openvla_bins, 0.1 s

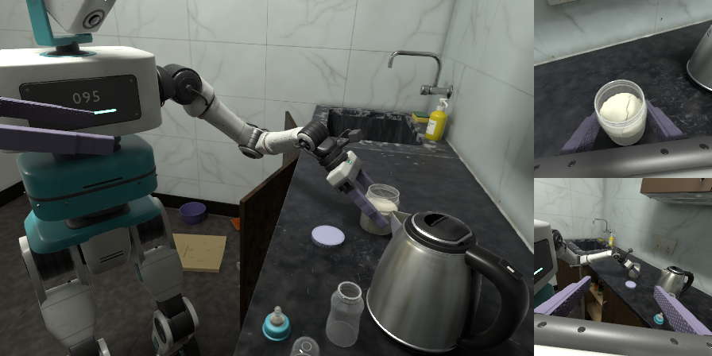R -252 -69 482, 78 4 63, 57 38 -73, 128. L 288 86 822, 68 73 3, -40 40 -82, 80. Camera 482, 3 -89 -45

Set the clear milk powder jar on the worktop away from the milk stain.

128 128 128 128 128 128 255 128 126 127 128 128 128 152
